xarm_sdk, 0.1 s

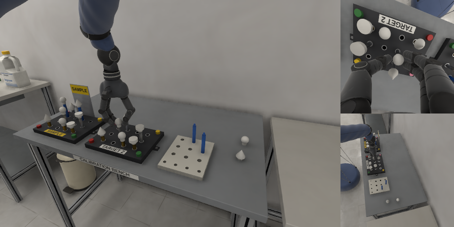R 610 -321 101, 0 2 -100, -25 97 2, 28, tips 0 -26 177, 15 24 179, -15 25 178. Base. Camera 101 -799 462, 81 38 -45, 42 -91 -2
arm.set_servo_cartesian([610.5, -320.7, 101.5, 178.6, 0.2, -165.3])
arm.set_gripper_position(156)
arm.move_thumb(0.0, -25.7, 176.9)
arm.move_index(15.2, 24.3, 178.6)
arm.move_middle(-15.2, 25.2, 178.1)
base.move(0.0, 0.0, 0.0)

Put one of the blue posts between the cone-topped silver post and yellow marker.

arm.set_servo_cartesian([610.3, -320.6, 101.7, 178.7, 0.2, -165.3])
arm.set_gripper_position(184)
arm.move_thumb(0.0, -28.3, 176.9)
arm.move_index(15.2, 27.5, 178.6)
arm.move_middle(-15.2, 26.6, 178.1)
base.move(0.0, 0.1, 0.0)
